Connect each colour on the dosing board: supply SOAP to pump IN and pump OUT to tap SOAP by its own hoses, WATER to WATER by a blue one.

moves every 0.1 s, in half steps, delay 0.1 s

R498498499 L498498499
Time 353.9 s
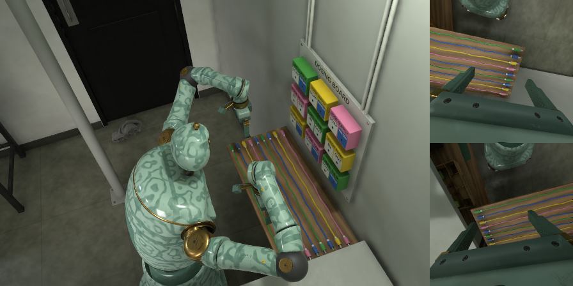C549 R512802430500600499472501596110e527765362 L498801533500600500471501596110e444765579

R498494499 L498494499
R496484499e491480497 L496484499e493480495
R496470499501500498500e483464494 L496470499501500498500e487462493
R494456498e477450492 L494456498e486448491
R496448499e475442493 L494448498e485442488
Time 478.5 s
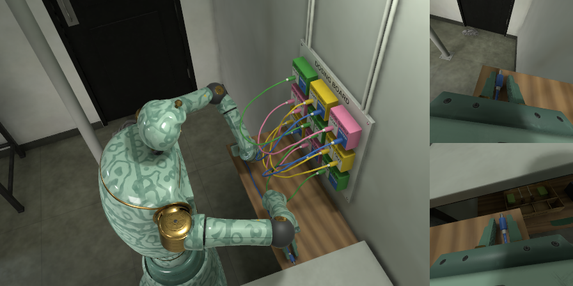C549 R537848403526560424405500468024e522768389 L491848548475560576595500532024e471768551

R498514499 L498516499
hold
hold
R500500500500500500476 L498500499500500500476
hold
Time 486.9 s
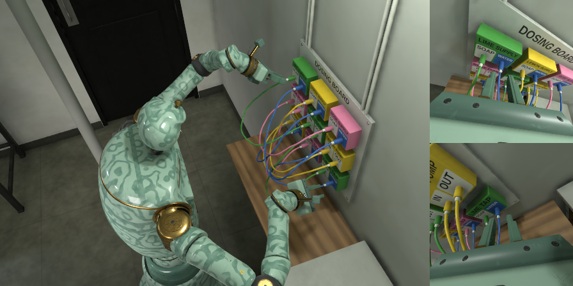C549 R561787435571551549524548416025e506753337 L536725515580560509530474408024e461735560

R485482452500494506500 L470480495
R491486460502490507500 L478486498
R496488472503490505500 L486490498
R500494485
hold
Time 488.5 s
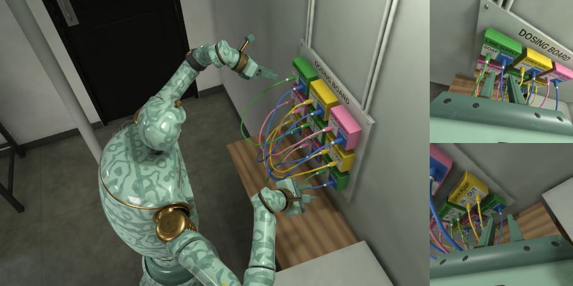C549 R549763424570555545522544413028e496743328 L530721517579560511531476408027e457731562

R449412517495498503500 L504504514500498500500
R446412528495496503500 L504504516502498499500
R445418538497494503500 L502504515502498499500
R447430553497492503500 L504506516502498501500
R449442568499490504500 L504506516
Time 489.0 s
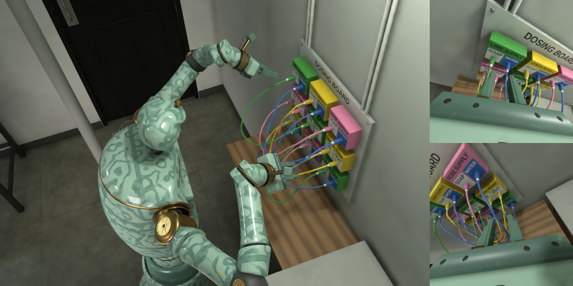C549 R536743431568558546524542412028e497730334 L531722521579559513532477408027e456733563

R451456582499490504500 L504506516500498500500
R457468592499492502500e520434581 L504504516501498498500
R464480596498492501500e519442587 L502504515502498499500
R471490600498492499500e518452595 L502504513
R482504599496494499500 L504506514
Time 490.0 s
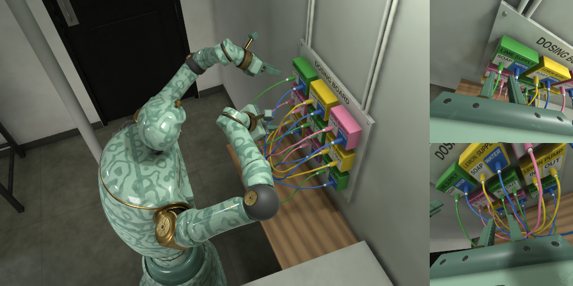C549 R527742479564561547532535412028e508708380 L534727529580559514533477408027e455738566

R567562549496504493500 L513514504498504499500
R571562543496504493500 L515512504
R572560540496504493500 L516514503498502499500
R567556534496504491500 L516512503497502497500
R553544524 L512510501
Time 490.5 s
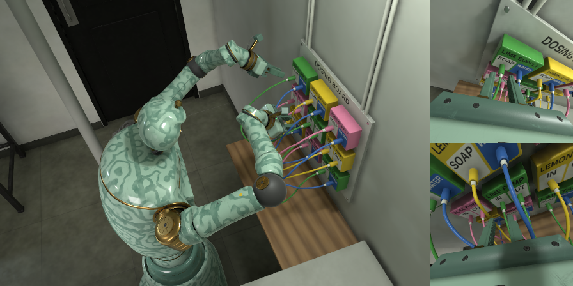C549 R545758492569560541530527409028e515719396 L539731530580558511531475408027e456743566

R533528514499502496500 L506506500498502499500
R517512505 L501502498500502500500
hold
hold
hold
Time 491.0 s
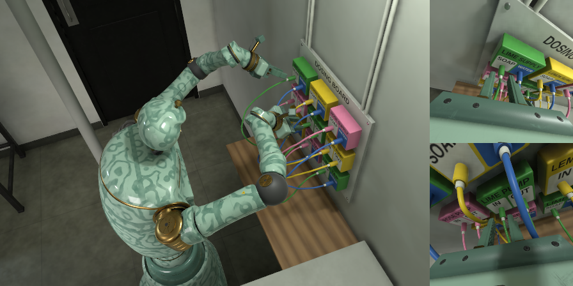C549 R551763495571558539530526408028e517725400 L540732530581558510529474408027e456745567

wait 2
R504502501 L504500501
R510502503 L510502501
R517504505501500498500 L516504503501500498500e513510491
R521504506501500496500 L520504504
R523506507 L522506504
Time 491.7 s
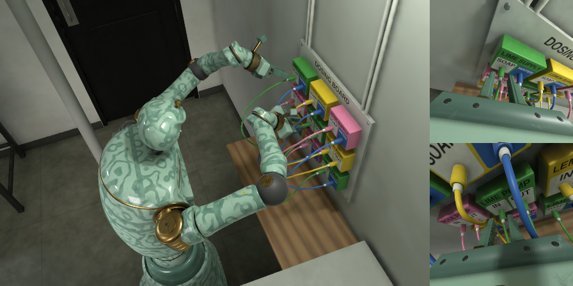C549 R554764495572557540530526408028e517726401 L543733531581557510529475408027e458747565

R523506507501500498500 L522506504501498498500
R521506506501500496500 L518506503501498496500
R515510506 L515508500
R507514506 L509512498
R502516507 L503516497
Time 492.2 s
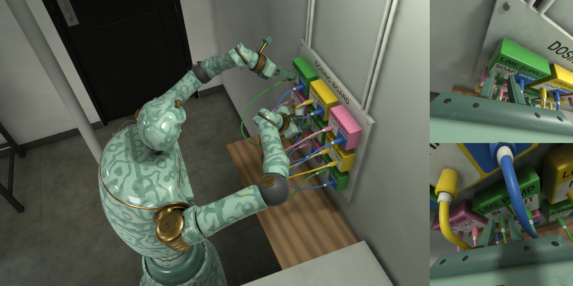C549 R559766497573555540531526408027e518729403 L548735532582556511530474408027e460749564

R501516504 L501514496
R499512504 L501510496
R498506501 L499506498
hold
R500500500
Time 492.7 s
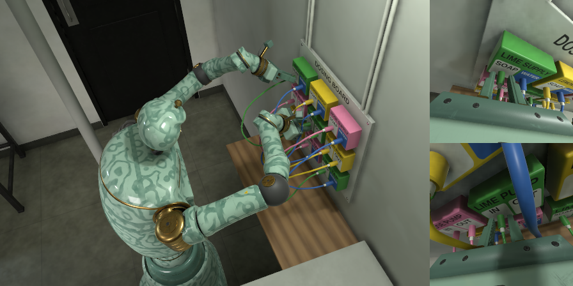C549 R559769498573555540531526408028e518731404 L548738531582556511530474408027e460751564

R500500500500500500473 L500498500500500500473
hold
hold
hold
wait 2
R504500501499500504500 L502500501497500503500
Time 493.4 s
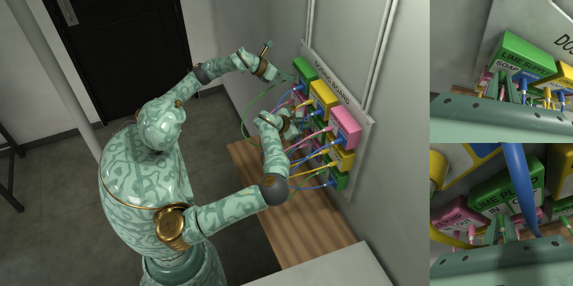C549 R559769498573555540531526408015e518731404 L548738531582556511530474408014e460751564

R508502502498498506500 L508500502496500505500
R515502506 L515502504499500504500
R522504509499500502500 L525504507
R524504509
R521504506
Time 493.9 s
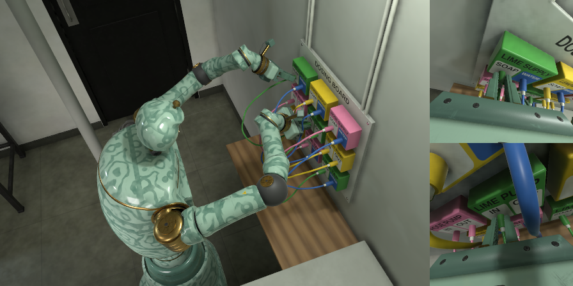C549 R559769498571558539530525408015e518731405 L549738531580559510531474408014e461750563

R510502503 L508502502
R498502499 L498500499
R497500497 L496500499
hold
L499500498
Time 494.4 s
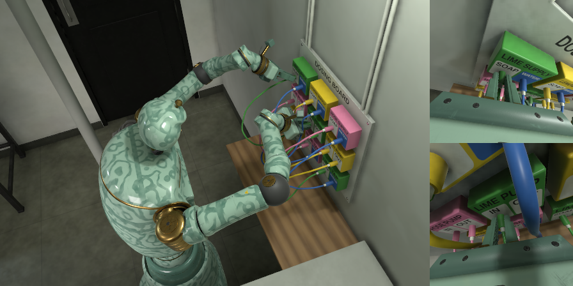C549 R559769498572557540531526408015e518731403 L549738531581558510530474408014e460750564

hold
hold
hold
R498500499499500502510 L497500497499502502510
hold
L498498499500500500500
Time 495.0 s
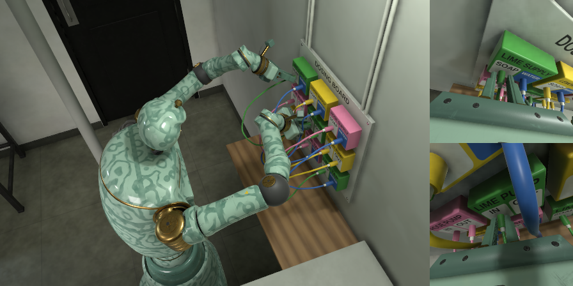C549 R559769498571557540531526408025e518731403 L548738531581558510530474408024e460750564

hold
R497496497 L496496501
R490490493 L486490498
R473480486 L474482497
R457466477499500502500 L464472494
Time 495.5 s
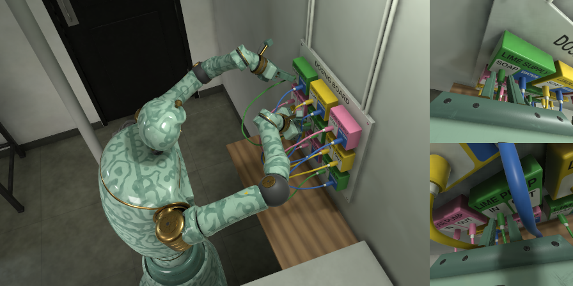C549 R556767497571558540531526408025e518729402 L546736531581558510530474408024e459748565

R442452469497500503500e486448471 L460470493501498502500
R431444463496500505500 L462472495503496503500
R426438460496500505500 L466474494
R425434457496498505500 L473476494502498501500
R425434457496498505500 L476480495504496501500
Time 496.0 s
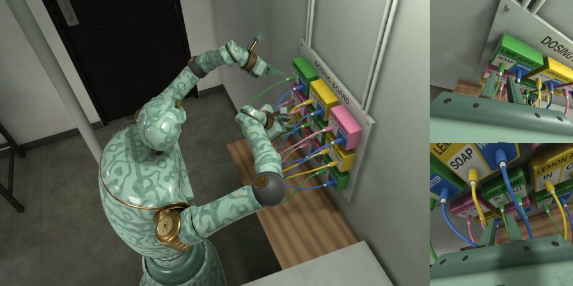C549 R539752487569561540530525408025e513714393 L536729529580559513532476408024e456742566

R427434458498498506500 L479482492
R436438454499498502500 L478480491
R449444446501498498500 L473478494
R469464441503500497500 L468476497498502499500
R492490441504502495500 L463476498496506499500
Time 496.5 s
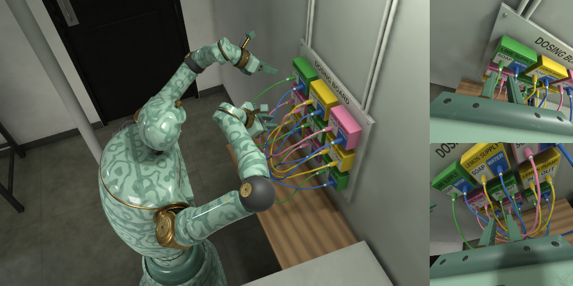C549 R525738474568560541532526409025e505704381 L530723528580559514533476409024e453736567

R510508453502504494500 L466480501496506499500
R513514468499504496500 L477488502
R509514484499502498500 L485494500498502499500
hold
L498498499
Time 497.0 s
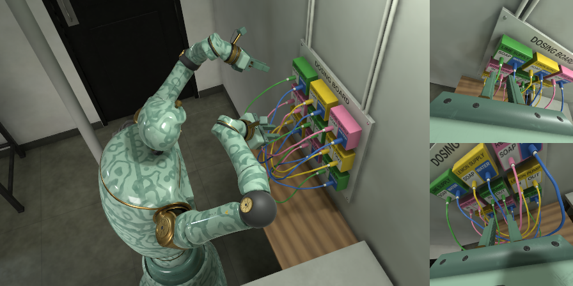C549 R527740466571558540531526408025e506706374 L524720528581558510530474408024e449735569

L500498500
hold
hold
hold
hold
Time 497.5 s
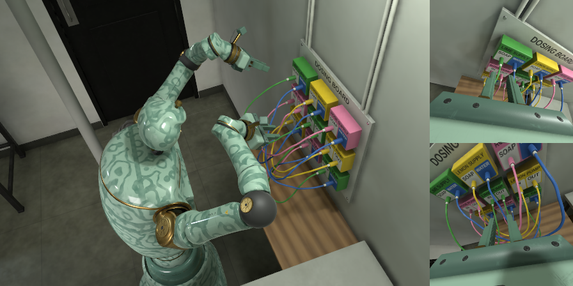C549 R527740466571558540531526408025e506706374 L524720528581558510530474408024e449735569

hold
hold
hold
hold
hold
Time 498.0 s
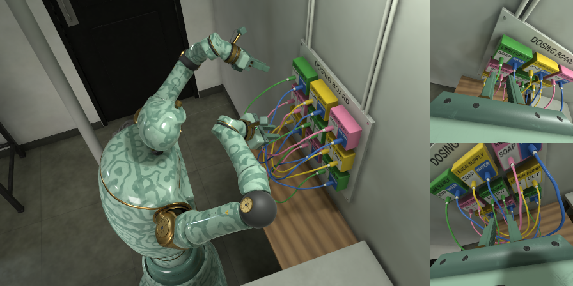C549 R527740466571558540531526408025e506706374 L524720528581558510530474408024e449735569

done
